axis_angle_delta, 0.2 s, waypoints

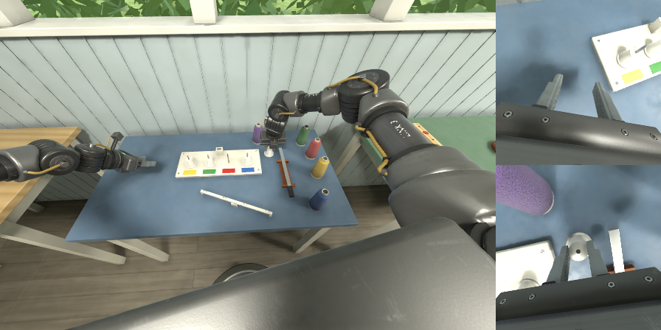R 656 -266 40, 25 -5 -97, -20 -98 0, 28. L 665 287 94, 48 -43 -76, -66 -75 0, 50. Base. Head -14 52. Camera 123 -18 640, 60 -15 -79, -25 -97 0

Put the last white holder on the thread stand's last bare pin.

right position: 0.8 7.5 6.7; rotation: 0.55 -0.84 -0.03 0.2; gripper: 1.6
left position: 0.0 0.0 0.0; rotation: 0.59 0.54 -0.60 0.9
base: 0.0 0.0 0.0
